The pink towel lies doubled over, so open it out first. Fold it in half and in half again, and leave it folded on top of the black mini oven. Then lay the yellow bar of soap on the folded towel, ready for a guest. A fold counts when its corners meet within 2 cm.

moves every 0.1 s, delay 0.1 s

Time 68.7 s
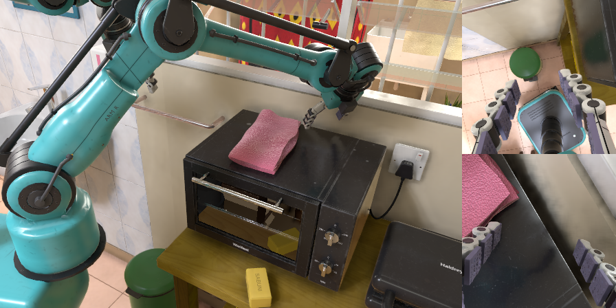C533 R562618487492582557594488531089e471538413 L441593486517594530587500450051e339514413

R478479464497502500500
R472473453496503500497
R467472444495504500500
R464475440494504500500
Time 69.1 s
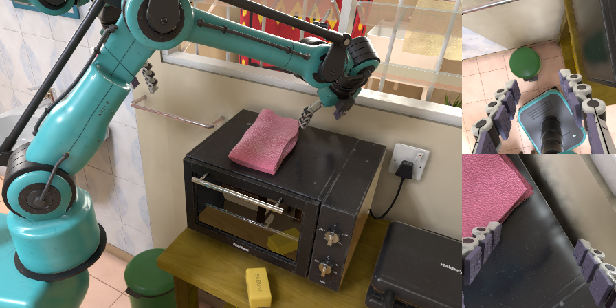C533 R559615481492583555595489530089e465531409 L442593486517594530587500450051e339514413

R463482438494504500500
R462488436494504500500
R461493435494504501500
R461497434494504501500
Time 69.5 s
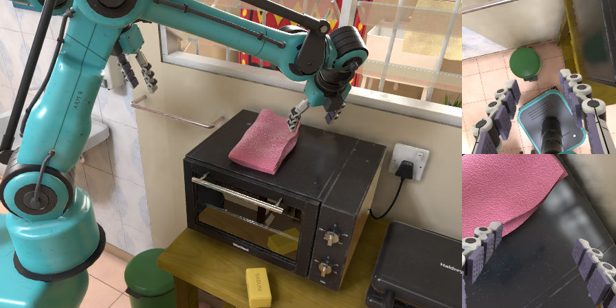C533 R548608462495586550596490526086e451521401 L441593486517594530587500450051e340514414

R461500434494504501500
R461502434494504501497
R461503433494504501500
R461503434494504501496
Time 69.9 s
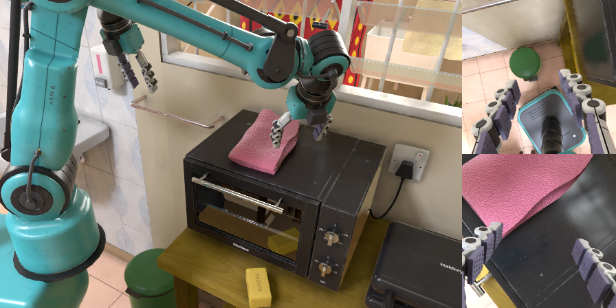C533 R536607442497589546597492522086e438516395 L441593486517594530587500450051e340514414

R461505433493504501500
R462507434493504502500
R462511434492505502500
R463517438492506502497
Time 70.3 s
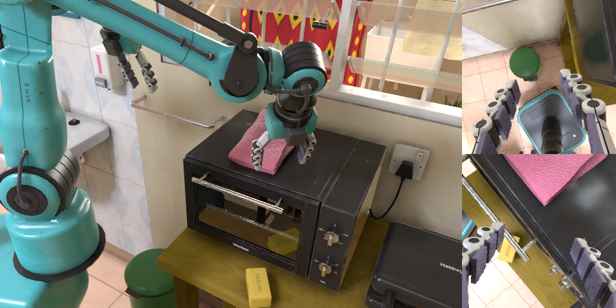C533 R524609422499591540598493518082e425513391 L441593486517594530587500450051e340514414

R470532449491506502500
R477548463492506503500
R486560477492505503500
R492563486494504502500
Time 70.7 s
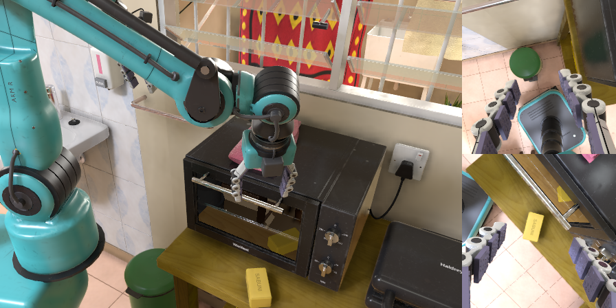C533 R513618402499595532599497512079e420512390 L441593486517594530587500450051e340514414

R496554493495503501500
R497541496
R497523498
hold
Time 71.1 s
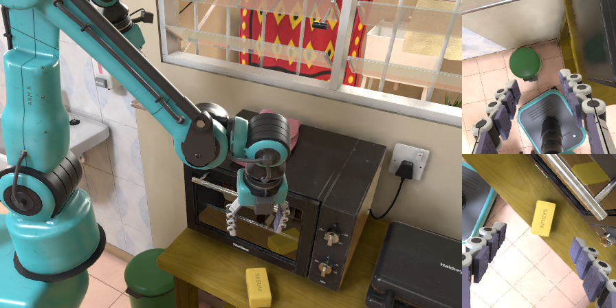C533 R511637399499596527600499508079e432514389 L442593486517594530587500450051e340514414

R498502499
hold
R499499499
hold
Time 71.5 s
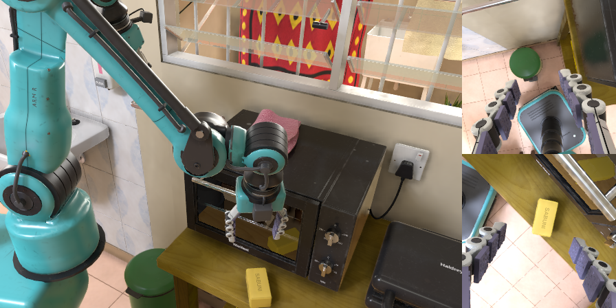C533 R511640399499596526600499508079e434515389 L441593486517594530587500450051e340514414

hold
L499499499
R499503499e503505500 L499503499e502505501
R499511499e503513500 L499511499e502513501
R499521499e503522500 L498521499e502521501
R499529499e506528500 L498529499e502527501
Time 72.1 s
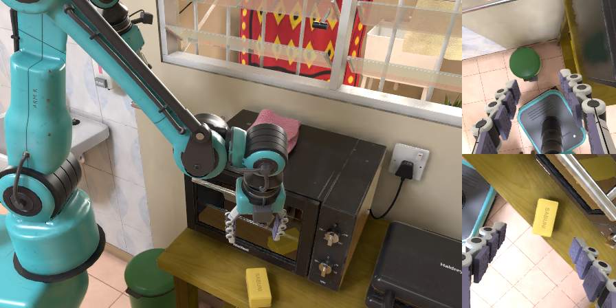C533 R511641399499596526600499508079e435516389 L441595486517594530587500450051e340515414

R499533499e507531500 L498533499e503529502
R498531499e505531500 L499531499e503530501
R499530499e504531500 L499530499e503530501
R499527499e501530500 L499527499e502530501
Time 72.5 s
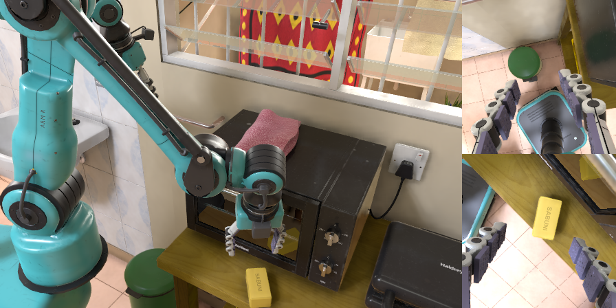C533 R511651399499596526600499508079e436525389 L441605486517594530587500450051e340523414

R499522499e498529500 L498523499e501529500
R499514499e495522501 L498514499e500523500
hold
hold
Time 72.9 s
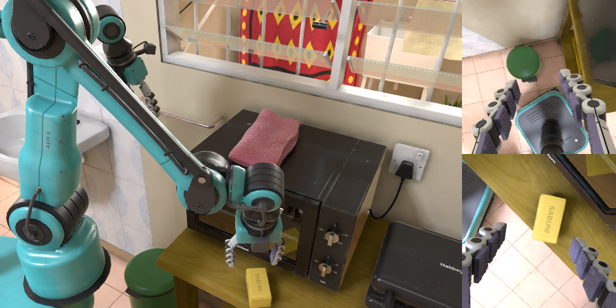C533 R511659399498596526600499508079e435534389 L442613486517594530587500450051e340532414

R498499499500501500500
L499500499
hold
hold
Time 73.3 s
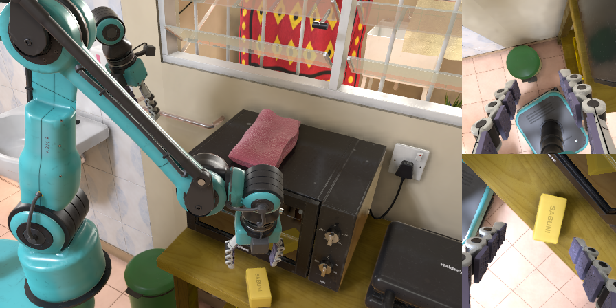C533 R511660399499596526600500507079e434535389 L441613486517594530587500450051e340534414

R503508502500499500497
R507519505500499500496
R511534509
R513544511499499501500
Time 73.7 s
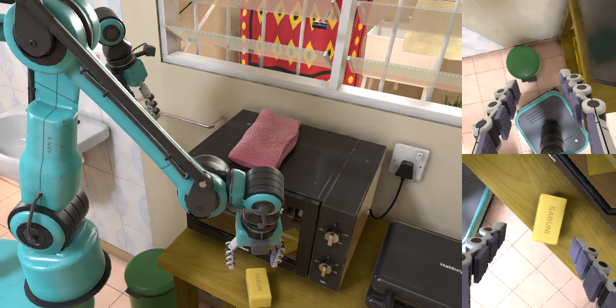C533 R511662400498596526600500507079e437535389 L441613486517594530587500450051e340534414

R510546512
R506543511
R502538509
R499534508
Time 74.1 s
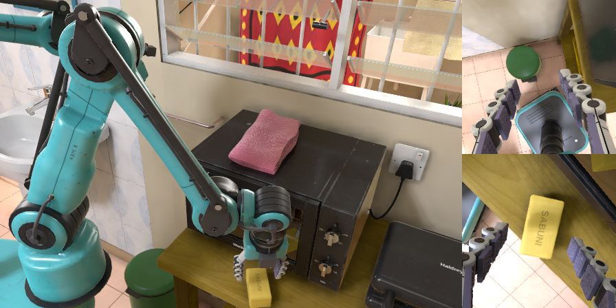C533 R515676403497597525600501508075e453542389 L442613486517594530587500450051e340534414

R498529507
R498525507
R498516504
R498508502
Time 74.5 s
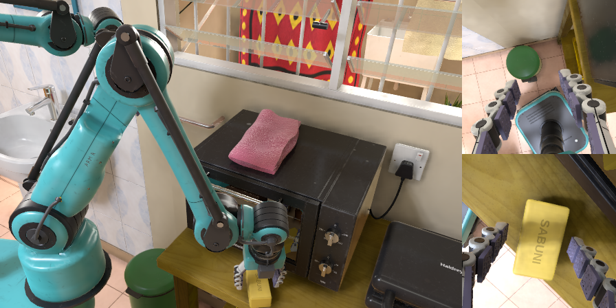C533 R515686406497597525600500508075e463548390 L441613486517594530587500450051e340534414

hold
R498499500500500500462
R499498499
hold
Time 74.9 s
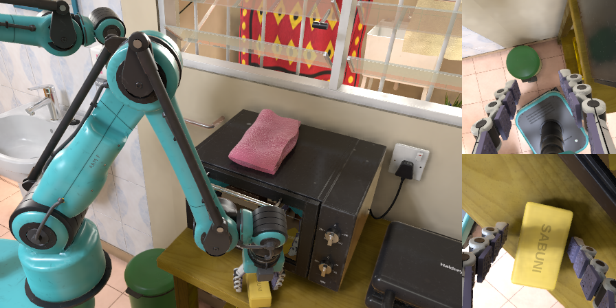C533 R515689407497597525600501508075e465549391 L441613486517594530587500450051e340534414

hold
hold
hold
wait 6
R495488494
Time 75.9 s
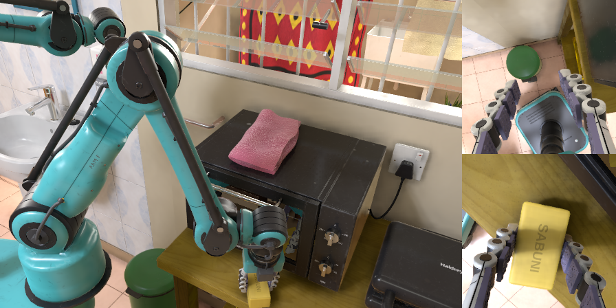C533 R515689407497597525600501508049e465549390 L441613486517594530587500450051e340534414

R492476487
R489457481
R488442478
R488431482
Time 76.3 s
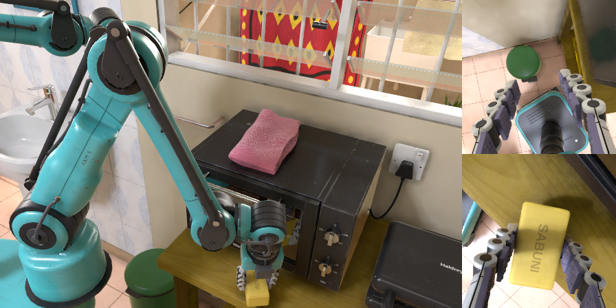C533 R513681403497597525600501508049e460545389 L442613486517594530587500450051e340534414

R489426489500501499500
R490424497500503499500 L499498499
R491422502501505499500
R491422506501507500500
